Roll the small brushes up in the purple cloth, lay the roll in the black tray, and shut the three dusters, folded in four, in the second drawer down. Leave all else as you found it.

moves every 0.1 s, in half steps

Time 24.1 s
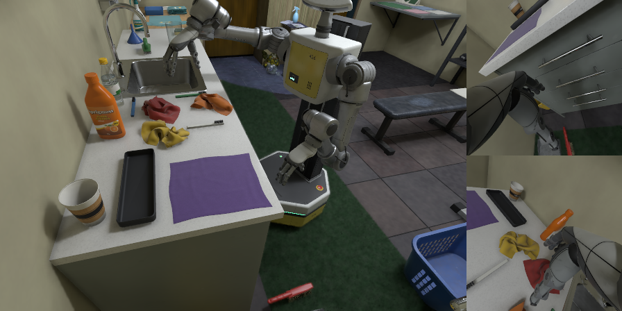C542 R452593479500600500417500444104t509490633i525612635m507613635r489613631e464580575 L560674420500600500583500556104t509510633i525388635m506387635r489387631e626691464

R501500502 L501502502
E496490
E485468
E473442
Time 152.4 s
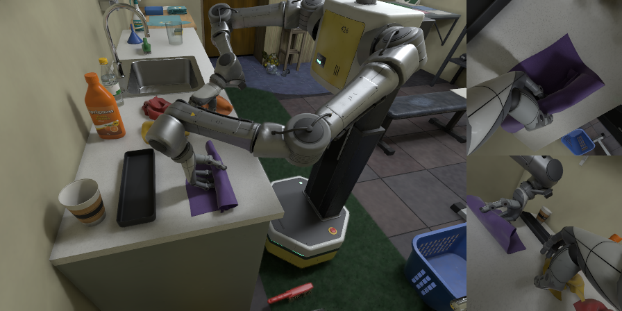C542 R470625435482597481431474432050t513518634i525584635m506583636r489584631e487564548 L489636383589540523539408510012t515469634i525442636m507440635r489432630e542587361

Lt501488497
Lt501488497
Lt501488497
Lt501488497
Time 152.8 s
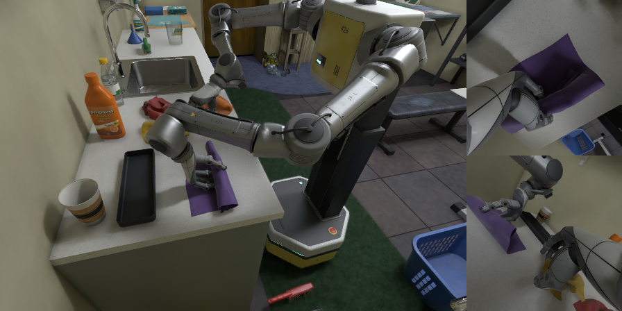C542 R470625435482597481431474432050t513518634i525584635m506583636r489584631e487564548 L489637382589540523539408510012t515469634i525442636m507440635r489432630e542587361

Lt501488497
Lt501488497
Lt501488497
Lt501488497
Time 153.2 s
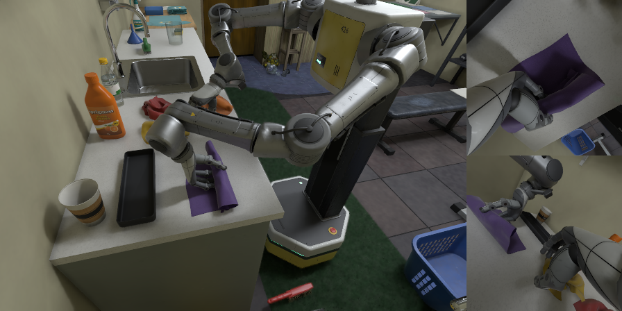C542 R470625435482597481431474432050t513518634i525584635m506583636r489584631e487564548 L489637382589540523539408510012t515469634i525442636m507440635r489432630e542587361

Lt501488497
Lt501488497
Lt501488497
Lt501488497
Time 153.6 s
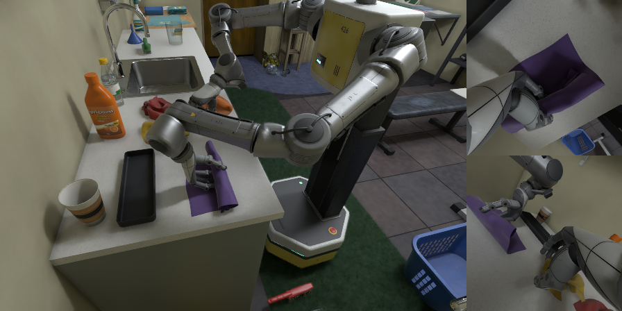C542 R470625435482597481431474432050t513518634i525584635m506583636r489584631e487564548 L489637383589540523539408510012t515469634i525442636m507440635r489432630e542587361

Lt501488497
Lt501488497
Lt501488497
Lt501488497
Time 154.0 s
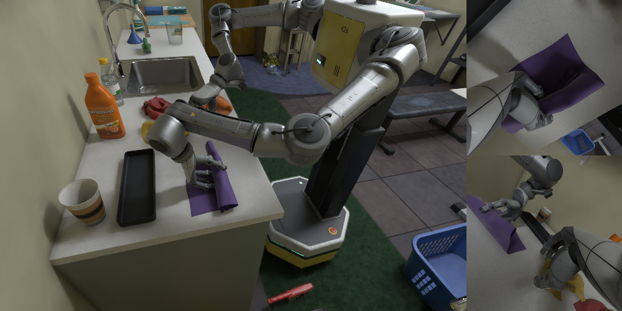C542 R470625435482597481431474432050t513518634i525584635m506583636r489584631e487564548 L489637382589540523539408510012t515469634i525442636m507440635r489432630e542587361

Lt501488497
Lt501488497
Lt501488497
Lt501488497
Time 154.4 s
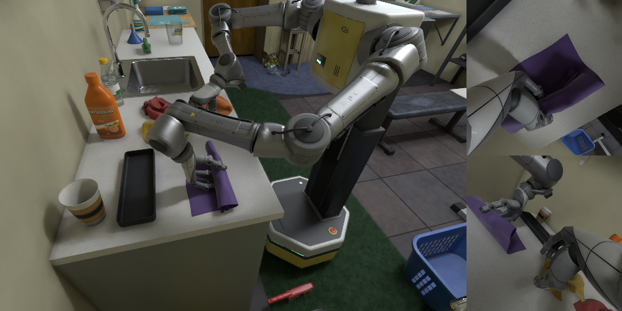C542 R470625435482597481431474432050t513518634i525584635m506583636r489584631e487564548 L489637382589540523539408510012t515469634i525442636m507440635r489432630e542587361

Lt501488497
Lt501488497
Lt501488497
Lt501488497
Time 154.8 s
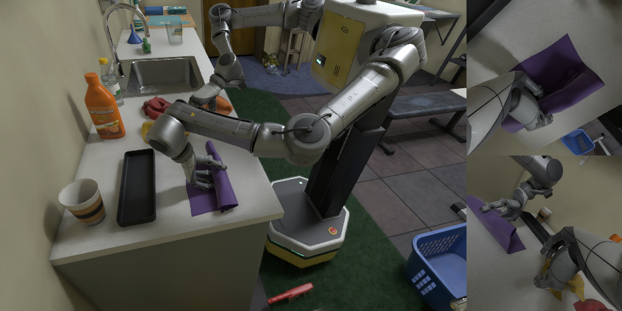C542 R470625435482597481431474432050t513518634i525584635m506583636r489584631e487564548 L489637382589540523539408510012t515469634i525442636m507440635r489432630e542587361

Lt501488497
Lt501488497
Lt501488497
Lt501488497
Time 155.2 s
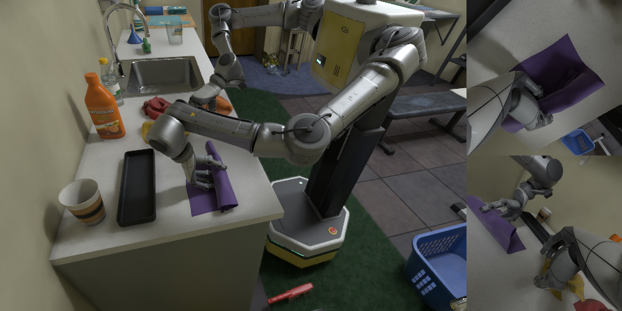C542 R470625435482597481431474432050t513518634i525584635m506583636r489584631e487564548 L489637383589540523539408510012t515469634i525442636m507440635r489432630e542587361

Lt501488497
Lt501488497
R504502501500500502500t500498500i500501500m500502500r500502500 Lt501488497
R511498496499502504500t499495500i500505500m500505500r500505500 Lt501488497
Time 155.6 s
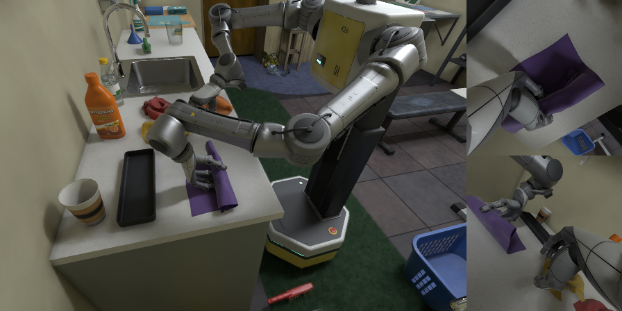C542 R470625434481596481431473432050t513518634i525584635m506584636r489585631e487564548 L489637382589540523539408510012t515469634i525442636m507440635r489432630e542587361

R521496488497508506500t499494500i500506500m500506500r500506500 Lt501488497
R535490478495514507500r500504500 Lt501488497
R545488470492518511500t500498500 Lt501488497
R550486465491520513500e496524436 Lt501488497
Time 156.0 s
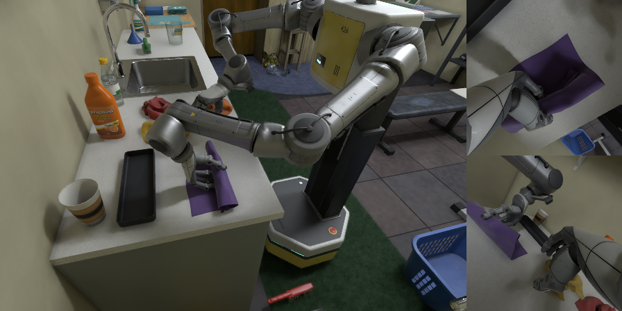C542 R476623430475595480427467440061t512512634i525590635m506590636r489590631e487569541 L489636383589540523539408510012t515469634i525442636m507440635r489432630e542587361

R550486465493520513500 Lt501488497
R548486464493520513500 Lt501488497
R548486464491520513500 Lt501488497
R542490463491520513500 Lt501488497
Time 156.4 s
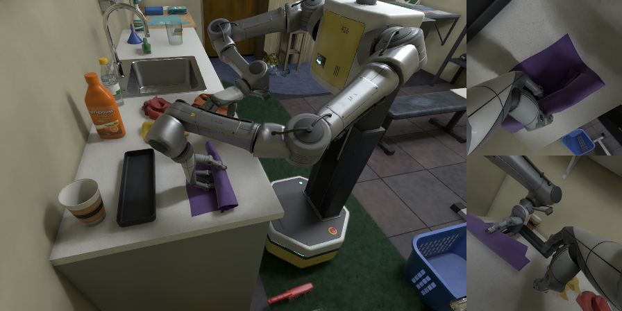C542 R485620423464591478423458453062t512512634i525590635m506590636r489590631e487576526 L489637382589540523539408510012t515469634i525442636m507440635r489432630e542587361

R534496460493520513500e514524417 Lt501488497
R523504454496520511500e516518416 Lt501488497
R512508449496518511500e519518420 Lt501488497
R504514448496516509500e523518425 Lt501488497
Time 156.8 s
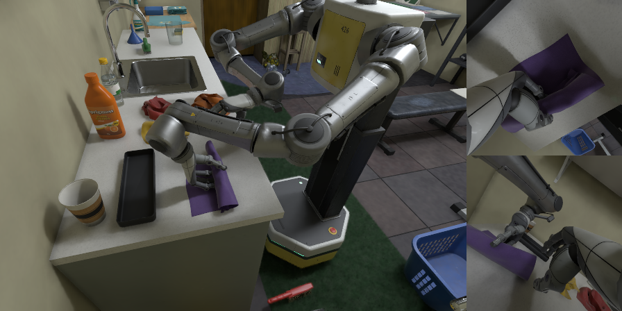C542 R489620413454586480421450466062t512512634i525590635m506590636r489590631e491581509 L489637382589540523539408510012t515469634i525442636m507440635r489432630e542587361

R498516447496518509500 Lt501488497
R496518448496518511500 Lt501488497
R493522452496516511500 Lt501488497
R487528463497510507500 Lt501488497
